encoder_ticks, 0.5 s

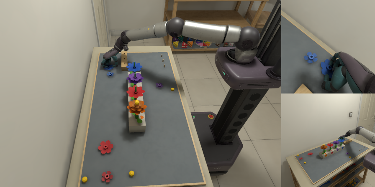R joints 20 90 -26 29 -101 -50 108, 773 -221 8, 6 19 -98, 97 22 11, 19, tips 17 22 106, 17 69 107, 6 44 70, -10 40 62, -21 39 56. Torso joints 728. Base. Camera 646 812 819, -6 -69 -72, -100 6 2
2281,3068,1750,2373,902,1474,3274,19,17,22,106,17,69,107,6,44,70,-10,40,62,-21,39,56,728,0,0,2048

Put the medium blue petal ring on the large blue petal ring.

2278,3055,1749,2386,903,1471,3272,16,16,24,106,17,66,107,6,44,66,-10,41,59,-21,40,54,728,0,0,2048
